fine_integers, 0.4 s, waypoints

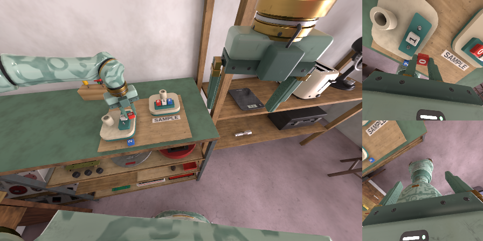R 334 -100 343, 0 0 -100, 0 -100 0, 110. L 493 259 113, 0 0 -100, 58 -82 0, 27. Base. Camera 144 6 507, 64 5 -77, 7 -100 0
33366,-10021,34252,-31407,-10,37,11000,49261,25910,11251,29915,9478,52,2744,0,0,0

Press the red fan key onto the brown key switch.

33357,-10029,34259,-31415,-9,20,11000,47535,30101,10401,31202,4077,-1,44,0,-16,0
